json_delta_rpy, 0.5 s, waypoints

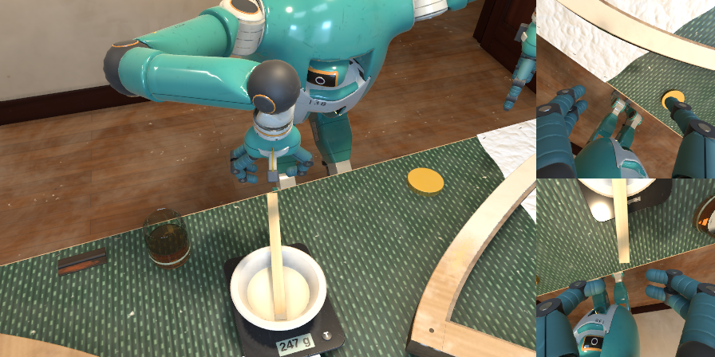R 472 -267 161, -25 5 -97, -22 -97 0, 49, tips 0 -34 131, 12 33 132, -12 32 132. L 398 297 194, -1 0 -100, 64 -76 -1, 110, tips 0 64 145, 12 -63 147, -12 -62 147. Camera 1010 -420 713, -68 19 -71, 27 96 -1

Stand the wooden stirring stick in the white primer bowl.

{"right": {"position": {"x": -87.0, "y": 20.2, "z": 37.2}, "rotation": {"roll": 0.0, "pitch": 0.2, "yaw": 0.0}, "thumb": {"thumb_x": 0.0, "thumb_y": -0.3, "thumb_z": -0.1}, "index": {"index_x": 0.0, "index_y": 0.4, "index_z": 0.1}, "middle": {"middle_x": 0.0, "middle_y": 0.4, "middle_z": 0.1}}, "left": {"position": {"x": -0.1, "y": -0.2, "z": 0.1}, "thumb": {"thumb_x": 0.0, "thumb_y": -0.1, "thumb_z": 0.0}, "index": {"index_x": 0.0, "index_y": -0.3, "index_z": -0.1}, "middle": {"middle_x": 0.0, "middle_y": -0.3, "middle_z": -0.1}}}
